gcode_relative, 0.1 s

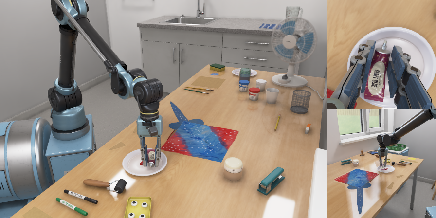R 598 -621 46, -3 -12 -99, -96 27 0, 28. Camera 471 -1459 651, 19 88 -43, 97 -22 -3

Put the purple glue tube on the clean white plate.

G91 G1 X0.0 Y-0.1 Z-4.2 A0.0 B0.0 C0.0 S27.7
